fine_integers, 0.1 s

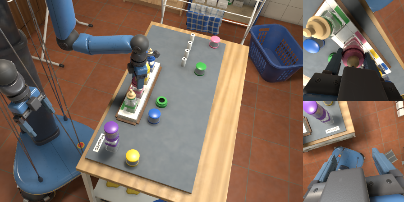R 375 -55 1110, 28 16 -95, 48 -88 0, 94. L 325 399 975, 0 0 -100, -96 30 0, 56. Base. Camera 985 -130 1950, -44 42 -80, 62 79 7
37482,-5452,110983,-29263,-7446,-4877,9400,32464,39916,97454,18632,-25277,-9,5561,0,0,0

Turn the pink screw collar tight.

37495,-5442,110986,-29263,-7446,-4875,9400,32475,39909,97428,17660,-26039,-107,4272,-7,6,0
